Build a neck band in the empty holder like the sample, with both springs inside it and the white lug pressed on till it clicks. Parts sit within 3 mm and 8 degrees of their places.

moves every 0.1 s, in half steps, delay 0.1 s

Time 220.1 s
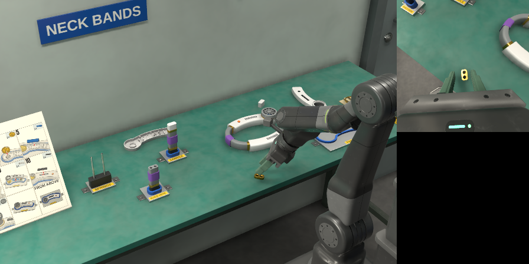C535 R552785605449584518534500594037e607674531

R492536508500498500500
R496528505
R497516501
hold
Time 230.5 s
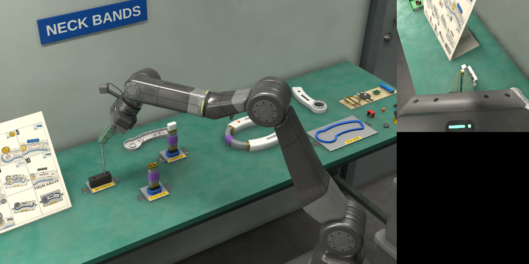C535 R436747592441580489483501599005e552689554

R600458481498468499500
R599458483498468499500
R597460484499470497500
R583464486499474497500
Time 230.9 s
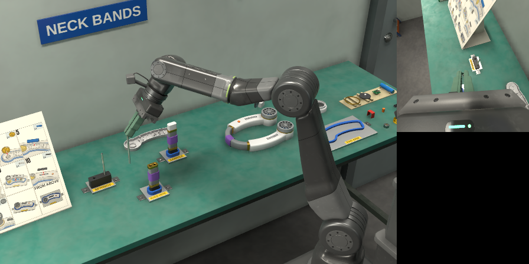C535 R456738588446580476461502592005e567682552

R567474488498478499500
R544492493498486499500
R526506496498492499500
R512512497
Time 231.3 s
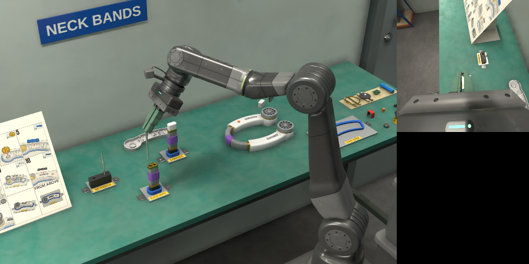C535 R466736587449580469451503587005e573680551

R505510498500498500500
hold
R502500501
hold
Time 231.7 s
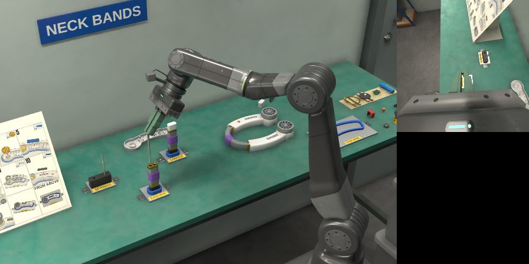C535 R467737587450580468450503587005e573680552

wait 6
R502510501503500499500
R502522501505500498500
R502526501
R503526499
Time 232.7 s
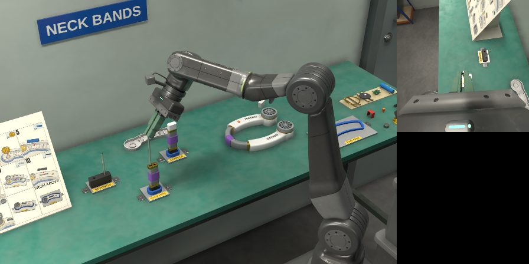C535 R467741587450582470450501587005e572680551

R503534499
R503544499
R503550499
R502552501
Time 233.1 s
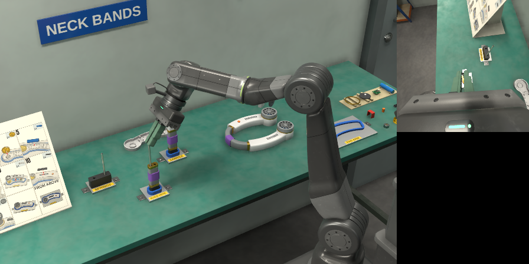C535 R467750587450582470450501587005e571681552

R502550501
R503546499
R503536499
R503530499
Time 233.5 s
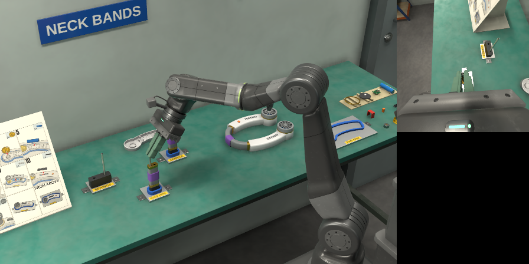C535 R467760587450582470450501587005e568682553

R503524499
R503520499
R503512499
R503506499
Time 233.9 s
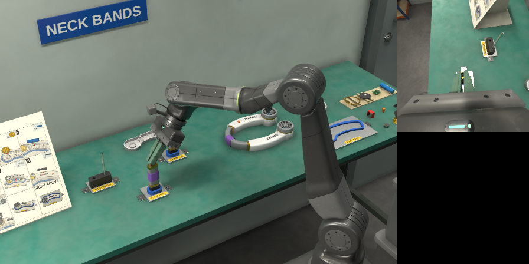C535 R467765587450582470450501587005e567682554

R502502501
hold
hold
R503500499
hold
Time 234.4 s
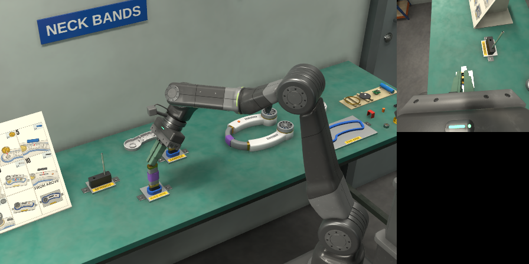C535 R467765587450581470450502587005e567682554

hold
R503500499500500500517
hold
hold
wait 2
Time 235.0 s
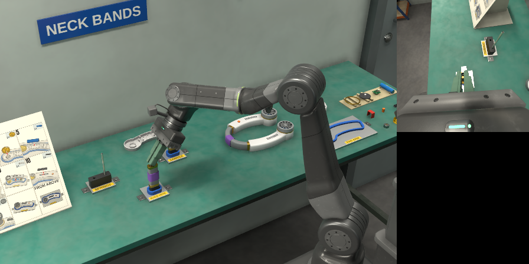C535 R467765587450581470450501587015e567682554

hold
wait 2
R504480502
R502464505500500500504
R481458513
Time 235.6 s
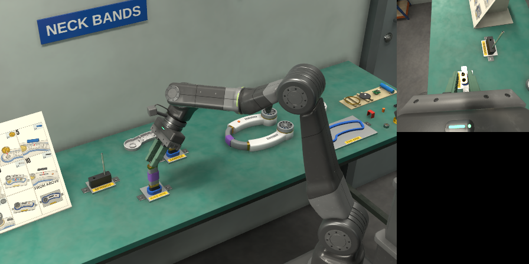C535 R467763587450582470450501587022e568682554

R449464521
R421474526
R404482530501500503500
R397488529
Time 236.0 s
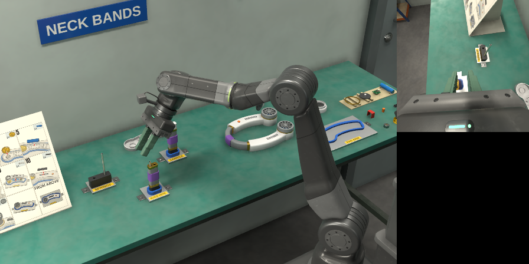C535 R457757591451582470450502587026e561685557

R400488528
R414490525
R431492522501500503500
R457500514
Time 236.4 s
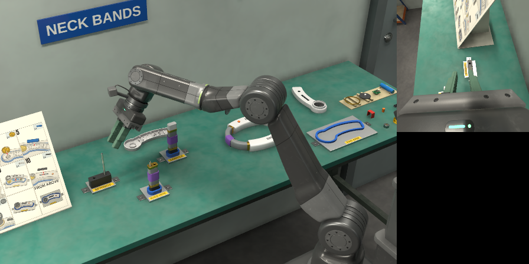C535 R435755598450581471450501587026e541699565

R477510507
R492512503
R497510501
R503504499
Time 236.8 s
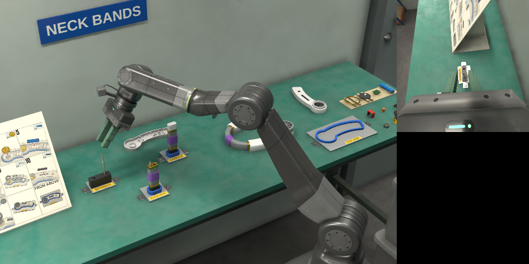C535 R429757600449581471450500587026e538702566

hold
hold
hold
R501512498
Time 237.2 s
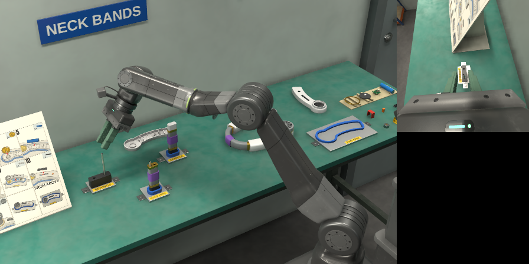C535 R429757599449581471450500587026e538702566

R499528497
R497536497
R499534497
R501524498
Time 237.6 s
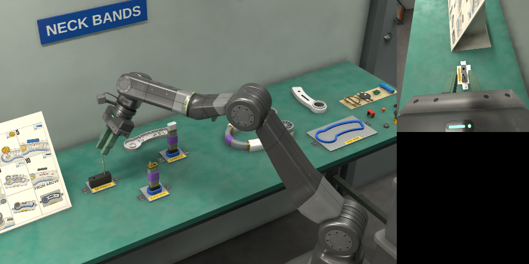C535 R429763599449581471450500587026e537703566

R501514498
R501506498
hold
hold
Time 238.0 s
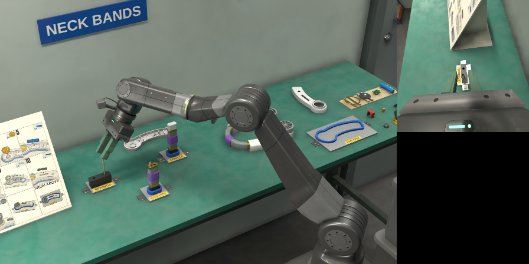C535 R428767599449581471450500587026e536703566

R502496501500500500474
hold
hold
hold
hold
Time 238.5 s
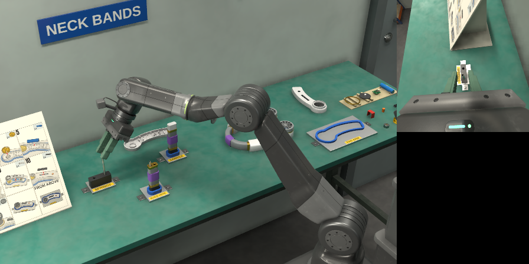C535 R428767599449581471450500587020e536703566

hold
hold
hold
R504482500
R503466499
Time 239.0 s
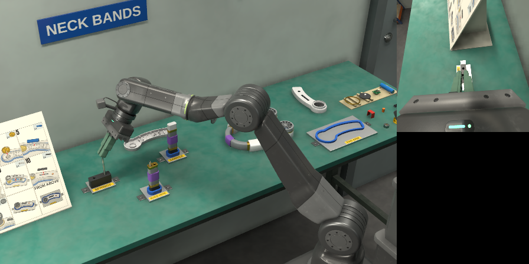C535 R428766599449581471450500587005e536703566

R503448499
R505442498
R527438492
R550442487
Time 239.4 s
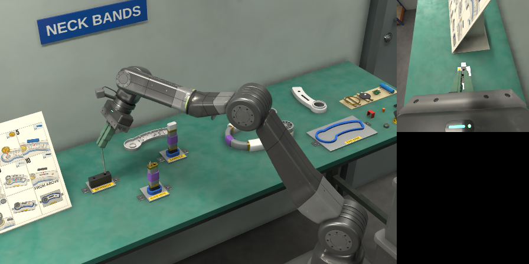C535 R430754599450581471450500587005e539701565

R572444481
R586450479
R594452476
R594454476
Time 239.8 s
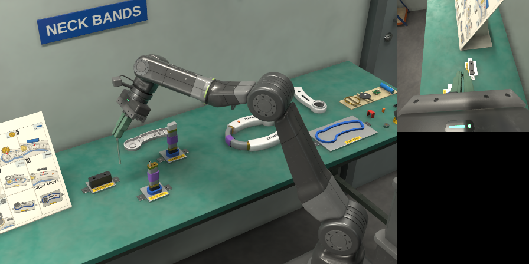C535 R447744594449581471450500587005e554689559

R589454476
R587456477
R574466480498500499500
R561478486
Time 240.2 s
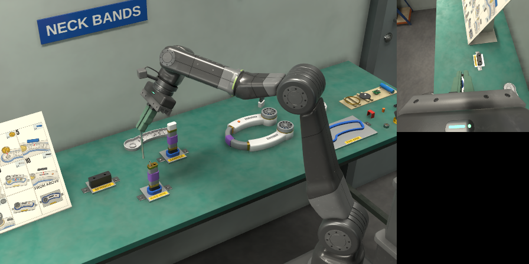C535 R464735589449581471451500587005e570681553

R539498491
R520512494
R506516496
R503510499
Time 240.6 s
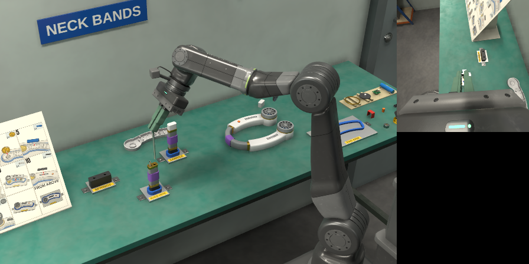C535 R470737588449581470450501587005e575679551

R503504499
hold
hold
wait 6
R500510500
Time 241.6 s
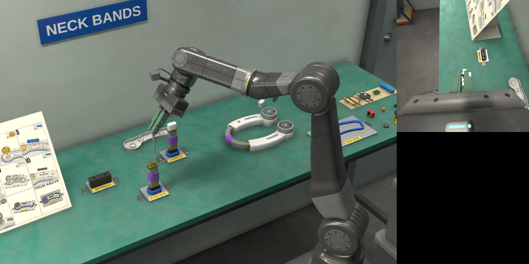C535 R470737588449581470450501587005e575679551

R499522502501500503500
R499526502
R502524501
R503534499
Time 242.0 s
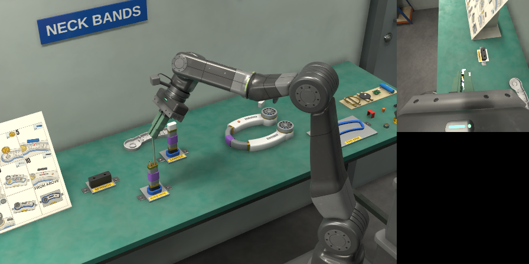C535 R469742588448580470450500587005e574679551

R503544499
R503550499
R503550499
R503550499
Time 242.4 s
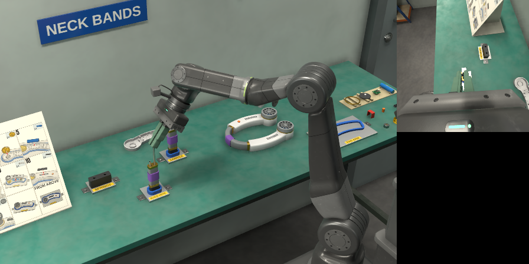C535 R469753588448580470450500587005e572680552

R503548499
R502538501
R504528502
R503522499
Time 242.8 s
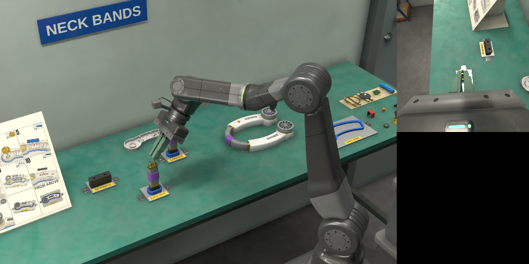C535 R469762588448580470450500587005e570681554

R503520499
R503514499
R502508501
hold
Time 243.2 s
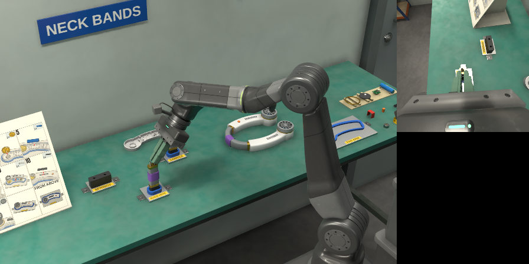C535 R469765588448580471450500587005e569681554

hold
hold
R503500499500500500517
hold
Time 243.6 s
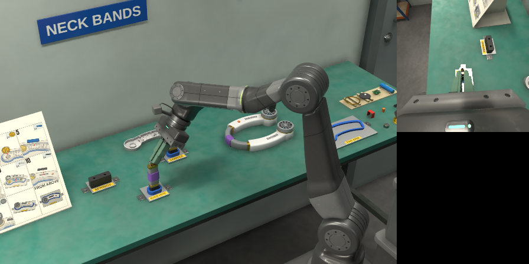C535 R469765588448580470450500587005e569681554

hold
hold
hold
hold
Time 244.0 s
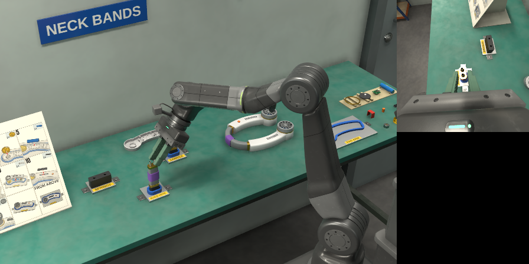C535 R469765588449580470450500587022e569682554

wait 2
R504480500
R510464507500502500528
R528464530500510500500
R546478555500518500500
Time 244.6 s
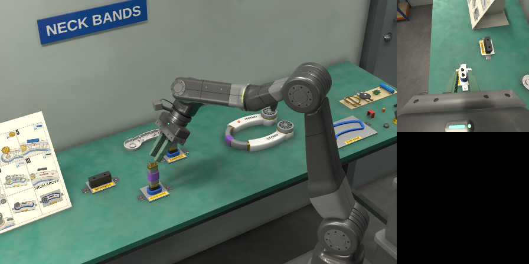C535 R472760591448581472453500588022e572680554

R560494577500522500500
R566506588500522500500
R570514594500522500500
R570516594500522500500
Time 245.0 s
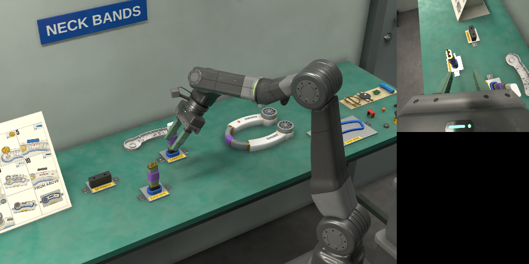C535 R485761609444580480468500595050e577679557

R571516593500522500500
R569516592501522498500
R569514592503524499500
R569514592503524499500
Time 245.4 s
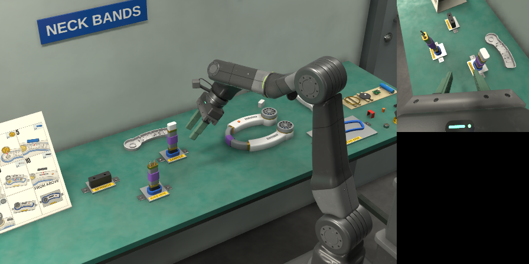C535 R500764629442581490484500599050e580680562

R571514593500522500500
R570514594500522500500
R571516593501522498500
R569514592501522498500
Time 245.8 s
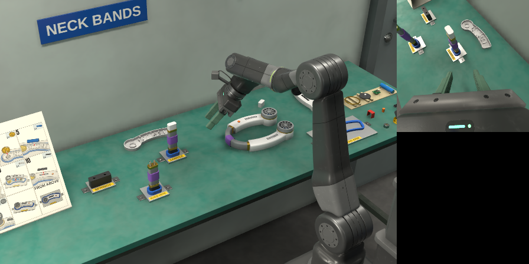C535 R515768649441581500500500600050e582682570

R569514592500524500500
R571514593502524501500
R571514591503522499500
R571514591501522498500
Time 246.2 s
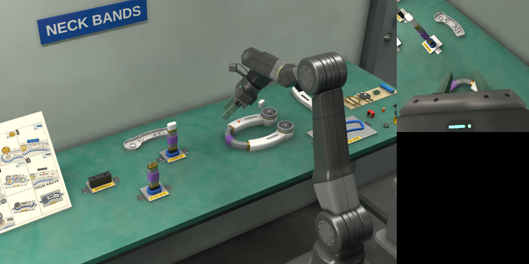C535 R529771669442581510517500599050e585685580

R569514592500524500500
R569516592500524500500
R571516591501522498500
R571514591503522499500
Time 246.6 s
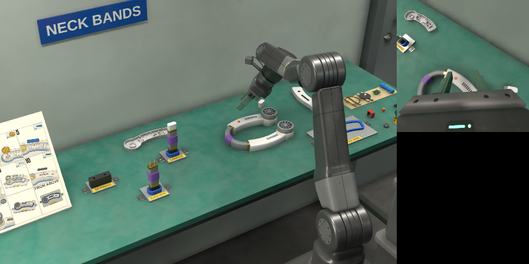C535 R544775688445581519533501595050e588691591

R571514591502522501500
R568514589500522500500
R561512580500520500500
R551510567501518498500
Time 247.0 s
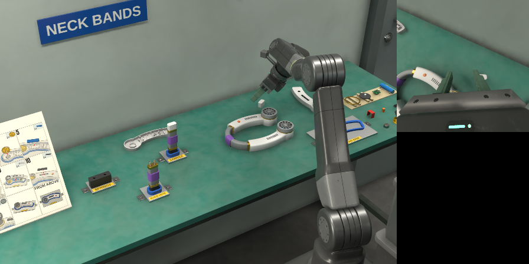C535 R559778707448581527547501588050e591698603

R535514544503512499500
R518518523502508501500
R508516508
R502510501
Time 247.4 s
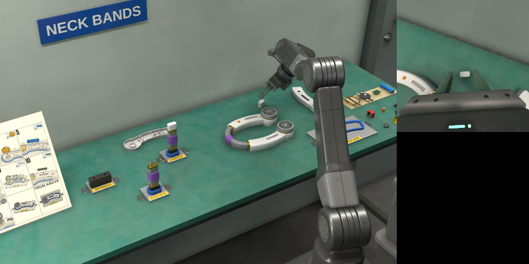C535 R564781714450581531553501585050e593702608

R499504497501502498500
hold
hold
hold
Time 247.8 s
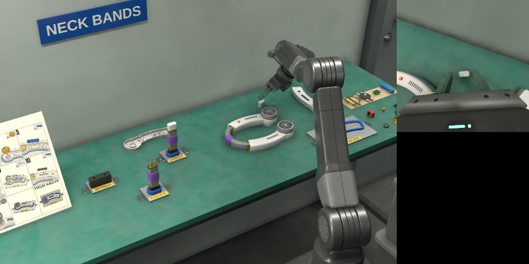C535 R564782714451581531553500585050e592702608

hold
hold
R497498497
hold
R497498497
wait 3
R497510503
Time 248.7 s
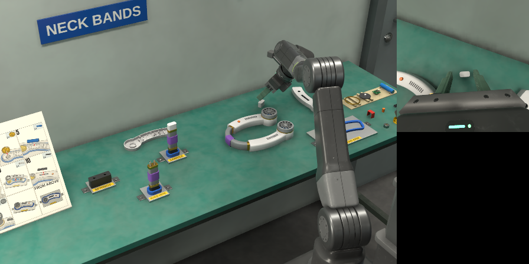C535 R564782714451581531553500585050e592702608

R495524507
R492536508500502500500
R493536506
R495530502
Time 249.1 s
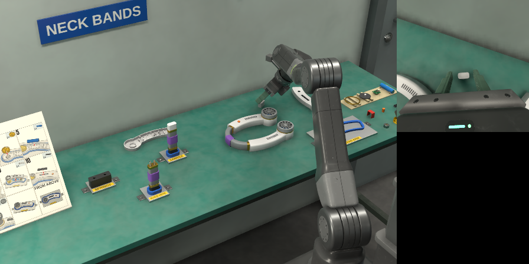C535 R562789716451581531554500584050e591705611

R497520501
R501510498
R501502498
hold
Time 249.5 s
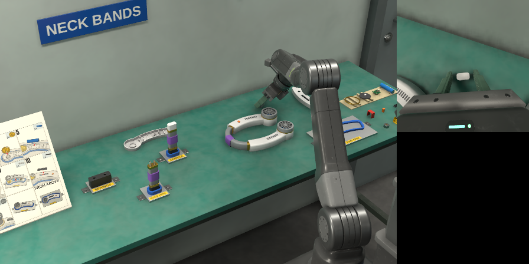C535 R562792716451581532554500584050e591706612

R499498497500500500460
R499498497500500500460
R499498497500500500460
R501496498500500500460
R501498498500500500490
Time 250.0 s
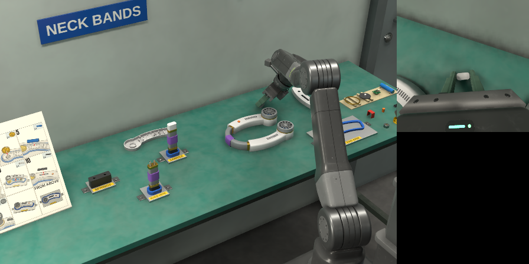C535 R562792716451581531554500584029e591706612

R501498498502500501490
R499498497502500501490
R499498497500500500500
hold
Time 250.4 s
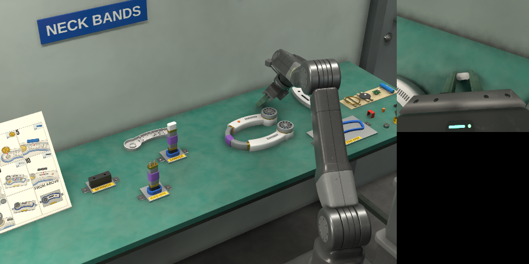C535 R562792716451581532554500584029e591706612

hold
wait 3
R499484497
R497466497
R489442484500504500500
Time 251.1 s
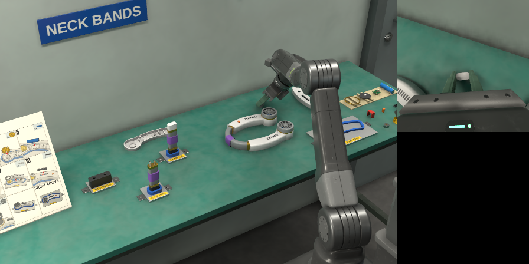C535 R562791716451581531554500584029e591706611

R478432466500508500500
R457440439500510500500
R442462419500508500500
R433476409500508500500
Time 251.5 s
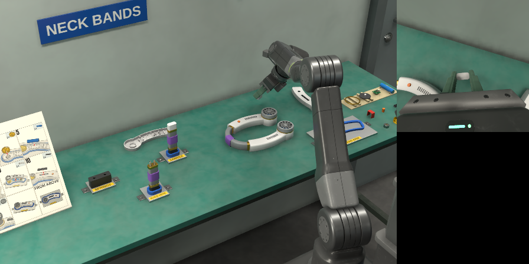C535 R556778707452581534559500581029e588695598

R433480409501508498500
R434480407498508499500
R434480407498508499500
R436480408500510500500
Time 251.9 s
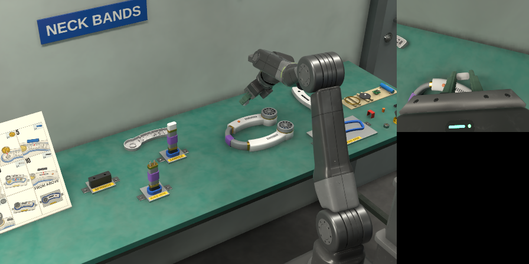C535 R541774688455581537564500577029e584686581

R435480410500510500500
R433480409500508500500
R433480409500508500500
R436480408500508500500
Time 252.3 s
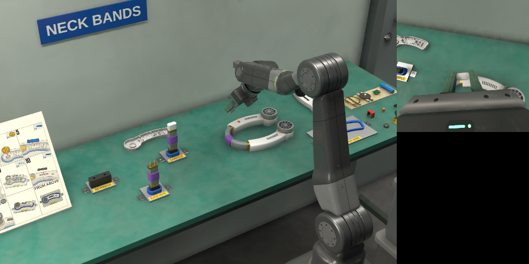C535 R527770669458581540569500573029e583681566

R436480408499508502500
R436482408497508501500
R435482410498508499500
R435480410500510500500
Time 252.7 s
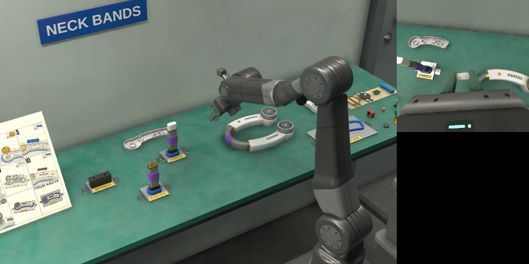C535 R513767650461582542573500568029e583678555

R436480408499510502500
R436482408499508502500
R435482410500508500500
R435482410500510500500
